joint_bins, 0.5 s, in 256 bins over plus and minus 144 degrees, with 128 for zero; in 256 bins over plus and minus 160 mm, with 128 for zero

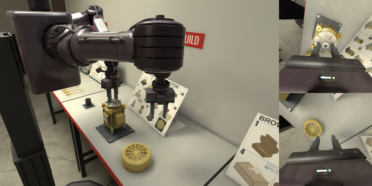R joints 125 77 -132 126 -79 1 80, 359 -330 241, 0 0 -100, 83 -56 0, 40. L joints 105 4 -112 116 -65 5 -55, 311 -31 211, 0 -1 -100, 97 25 0, 36. Torso joints 862. Base. Camera -85 -748 635, 57 70 -43, 78 -62 2

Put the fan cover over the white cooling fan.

128 128 128 128 128 128 128 94 129 129 130 129 126 129 133 138 128 128 128 128
